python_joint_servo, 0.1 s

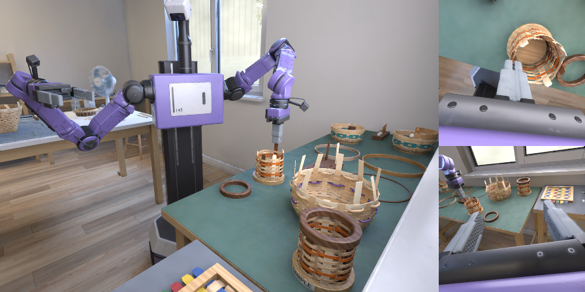R joints -6 45 -125 114 87 100 -69, 414 -423 319, 67 73 -13, 74 -67 0, 94. L joints 141 36 34 103 -31 -78 -89, 503 222 142, 0 0 -100, 50 -87 0, 2. Torso joints 621. Base. Camera 1213 -299 400, -88 36 -31, 38 93 0
right.servo_j([-0.109, 0.781, -2.179, 1.990, 1.522, 1.737, -1.206])
right.gripper.move(0.094)
left.servo_j([2.455, 0.620, 0.596, 1.799, -0.540, -1.358, -1.549])
left.gripper.move(0.002)
torso.move(0.621)
base.move(0.000, 0.000, 0.000)

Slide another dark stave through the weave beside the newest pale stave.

left.servo_j([2.418, 0.619, 0.582, 1.814, -0.593, -1.296, -1.554])
left.gripper.move(0.001)
